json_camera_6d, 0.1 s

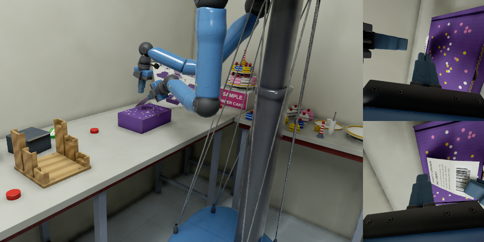R -218 -164 1580, -17 90 41, 81 36 -46, 0. L -159 -129 1521, -52 21 83, 39 92 1, 0. Camera 559, 6 -94 -34
{"right": {"position": [-0.218, -0.164, 1.580], "rotation": [0.559, -0.252, 0.790, 0.812, 0.363, -0.458], "gripper": 0.000}, "left": {"position": [-0.159, -0.129, 1.521], "rotation": [0.763, -0.332, 0.555, 0.390, 0.921, 0.014], "gripper": 0.000}}

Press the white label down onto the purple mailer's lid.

{"right": {"position": [-0.214, -0.135, 1.575], "rotation": [0.559, -0.251, 0.791, 0.811, 0.363, -0.458], "gripper": 0.000}, "left": {"position": [-0.154, -0.109, 1.525], "rotation": [0.764, -0.333, 0.553, 0.390, 0.921, 0.015], "gripper": 0.000}}
